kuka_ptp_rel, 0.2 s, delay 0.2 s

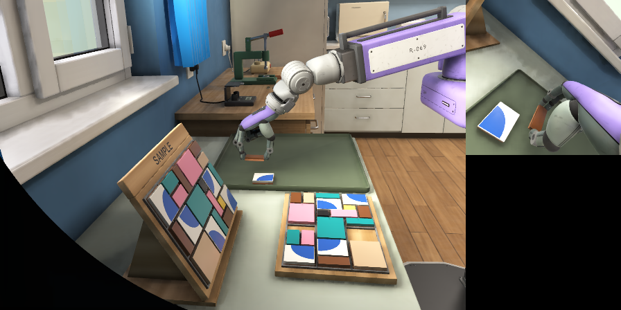R joints -16 79 19 -18 -45 31, 636 136 835, 0 0 -100, 99 -11 0, 47, tips 15 15 122, 23 76 123, 6 76 123, -8 29 64, -17 31 56. Torso joints 630. Base. Camera 591 1180 1205, 9 -94 -33, -100 -8 -4

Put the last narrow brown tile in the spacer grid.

PTP_REL {A1 -4.80, A2 0.47, A3 2.9, A4 -3.41, A5 -1.81, A6 5.98}
GRIP(31.8)
